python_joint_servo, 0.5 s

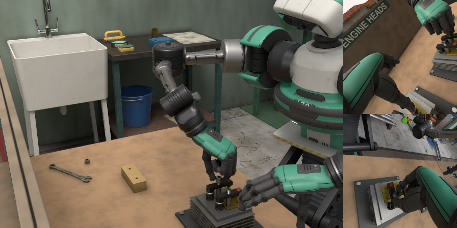R joints 101 36 -93 96 125 -73 -70, 431 -24 917, 0 -1 -100, -56 83 -1, 7, tips 15 30 125, 15 60 126, 6 44 74, -10 40 66, -22 39 60. L joints 28 35 3 119 72 -81 -25, 504 189 966, 24 -26 -94, -57 75 -35, 96, tips 15 12 123, 21 -106 124, 4 -106 125, -13 -107 122, -28 -104 102. Torso joints 206. Base. Camera 1060 577 1441, -58 -72 -38, -78 63 -2
right.servo_j([1.765, 0.633, -1.620, 1.682, 2.177, -1.277, -1.217])
right.gripper.move(0.007)
right.move_thumb(0.015, 0.030, 0.125)
right.move_index(0.015, 0.060, 0.126)
right.move_middle(0.006, 0.044, 0.074)
right.move_ring(-0.010, 0.040, 0.066)
right.move_little(-0.022, 0.039, 0.060)
left.servo_j([0.493, 0.613, 0.053, 2.084, 1.265, -1.409, -0.436])
left.gripper.move(0.096)
left.move_thumb(0.015, 0.012, 0.123)
left.move_index(0.021, -0.106, 0.124)
left.move_middle(0.004, -0.106, 0.125)
left.move_ring(-0.013, -0.107, 0.122)
left.move_little(-0.028, -0.104, 0.102)
torso.move(0.206)
base.move(0.000, 0.000, 0.000)

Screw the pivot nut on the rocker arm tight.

right.servo_j([2.000, 0.840, -1.881, 2.101, 1.622, -0.746, 0.058])
right.gripper.move(0.000)
right.move_thumb(0.016, 0.045, 0.120)
right.move_index(0.018, 0.048, 0.121)
right.move_middle(0.006, 0.044, 0.071)
right.move_ring(-0.010, 0.040, 0.063)
right.move_little(-0.021, 0.039, 0.057)
left.servo_j([0.485, 0.611, 0.052, 2.081, 1.263, -1.404, -0.442])
torso.move(0.208)
